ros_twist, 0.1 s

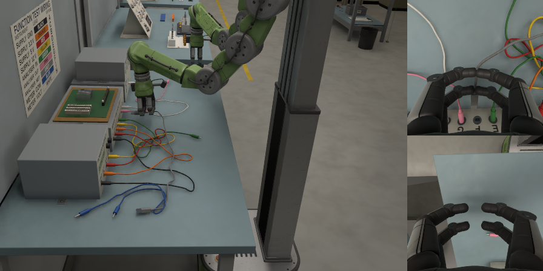R 253 -545 86, 0 0 -100, -1 100 0, 20, tips 19 -18 131, 18 18 131, -18 18 130, -18 -18 131. L 461 -33 45, -13 2 -99, 7 100 1, 0, tips 18 7 130, 18 -4 131, -18 -8 131, -18 8 130. Base. Camera 354 1445 781, -7 -87 -49, -100 5 5

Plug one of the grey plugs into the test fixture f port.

right_twist: {linear: {x: 0.000, y: 0.000, z: 0.000}, angular: {x: 0.00, y: 0.00, z: 0.00}}
right_gripper: {position: 0.020}
right_thumb: {thumb_x: 0.000, thumb_y: 0.000, thumb_z: 0.000}
right_index: {index_x: 0.000, index_y: 0.000, index_z: 0.000}
right_middle: {middle_x: 0.000, middle_y: 0.000, middle_z: 0.000}
right_ring: {ring_x: 0.000, ring_y: 0.000, ring_z: 0.000}
left_twist: {linear: {x: 0.085, y: -0.002, z: -0.042}, angular: {x: 0.02, y: 0.01, z: 0.11}}
left_gripper: {position: 0.000}
left_thumb: {thumb_x: 0.000, thumb_y: -0.010, thumb_z: -0.011}
left_index: {index_x: 0.000, index_y: 0.010, index_z: -0.011}
left_middle: {middle_x: 0.000, middle_y: 0.010, middle_z: -0.010}
left_ring: {ring_x: 0.000, ring_y: -0.001, ring_z: -0.010}
cmd_vel: {linear: {x: 0.000, y: 0.000}, angular: {z: 0.00}}
